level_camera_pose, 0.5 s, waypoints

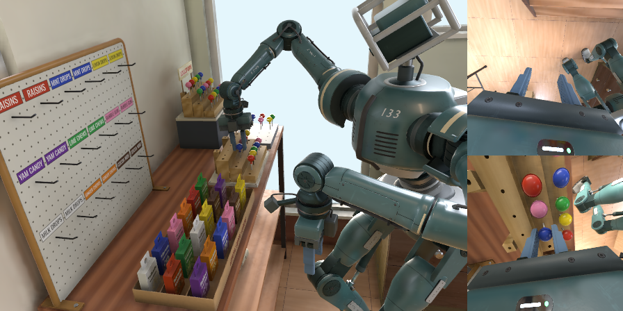R -28 574 1243, 7 100 -3, 97 -8 -23, 26. L 121 562 625, 0 100 0, 42 0 91, 53. Base. Camera 686, -4 44 90, 100 9 0
R493644561507600497597492477026 L530640406500600500542500591053 B500500500

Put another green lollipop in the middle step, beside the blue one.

R493640561507600497597492476033
